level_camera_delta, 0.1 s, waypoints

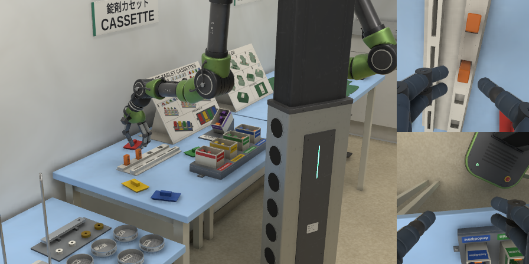R 399 706 2050, -1 100 -1, -55 -1 -84, 68, tips 0 -43 145, 12 42 147, -12 42 147. L -235 781 1979, 8 100 -5, -86 9 50, 36, tips 0 27 146, 12 -26 147, -12 -26 147. Base. Camera 860, 0 35 94, 100 0 0

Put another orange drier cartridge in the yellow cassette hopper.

R500500500500500499499t500500500i500501500m500501500 L500501501499499500494t500495500i500505500m500504500 B500501500
